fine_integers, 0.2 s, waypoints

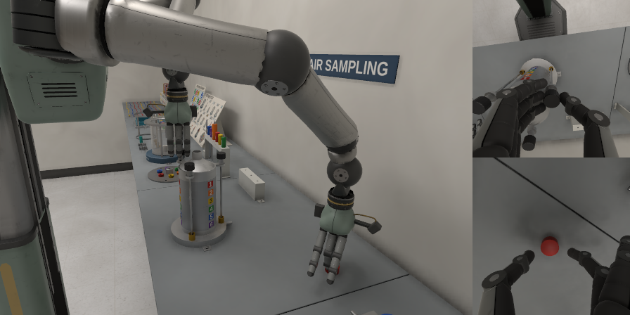R 622 -295 45, 1 -1 -100, -81 -59 0, 53, tips 0 -37 145, 23 102 129, 0 34 146, -23 99 132. L 309 61 252, -1 0 -100, 20 98 0, 23, tips 0 22 145, 23 -15 146, 0 -19 147, -23 -15 146. Base. Camera 152 -817 527, 34 88 -32, 93 -36 2
62160,-29451,4457,27955,-14297,139,5334,0,-3673,14518,2303,10240,12935,0,3430,14637,-2303,9950,13193,30886,6082,25192,-3158,-31199,-65,2290,0,2193,14539,2303,-1531,14618,0,-1868,14717,-2303,-1490,14623,0,0,0

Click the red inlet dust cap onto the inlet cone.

62178,-29445,4468,27958,-14299,138,5354,0,-3634,14515,2303,10255,12884,0,3452,14657,-2303,10308,12846,30894,6100,25199,-3309,-31176,-70,581,0,-151,13555,2303,-676,14251,0,-594,14234,-2303,-634,14255,11,-15,-3
